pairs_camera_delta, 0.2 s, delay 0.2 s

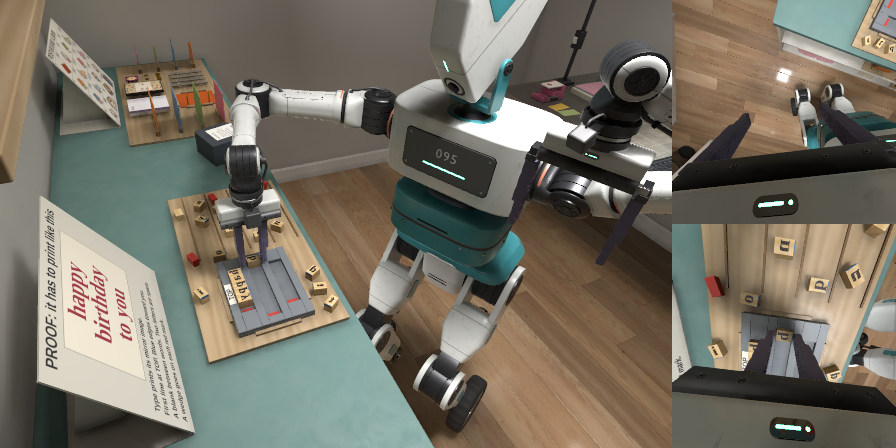R -192 77 1047, -5 77 63, 92 -22 33, 38. L 346 16 708, -5 77 63, -76 -43 48, 128. Base. Camera 779, 5 -77 -63

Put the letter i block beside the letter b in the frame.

R: position x=-14 y=-9 z=-27 rotation rx=+0.7 ry=-13.0 rz=-10.6 | L: position x=+0 y=+0 z=+0 | base forward=+0 left=+0 turn_left=+0.0
